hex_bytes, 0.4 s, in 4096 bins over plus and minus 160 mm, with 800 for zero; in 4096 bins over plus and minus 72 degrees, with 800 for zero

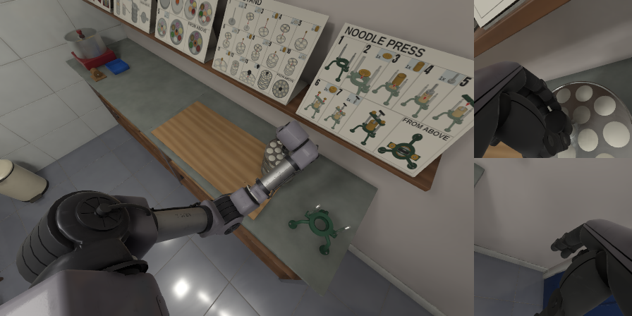R 478 567 -133, 7 99 -10, 89 -1 46, 96, tips 15 -12 123, 26 105 124, 5 106 125, -16 106 122, -40 102 103. L 207 611 452, 1 100 0, -25 0 -97, 26, tips 17 -26 124, 22 -68 125, 5 -67 124, -12 -42 56, -28 -40 51. Base. Head 56 57. Camera 851, 0 84 55, 100 0 0

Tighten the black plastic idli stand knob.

8008008008008008000008008008008008008008008008008008008008008008008088067FA803802A1BE0F8008008008008008008008008008008008007FD7F4801800800800800800
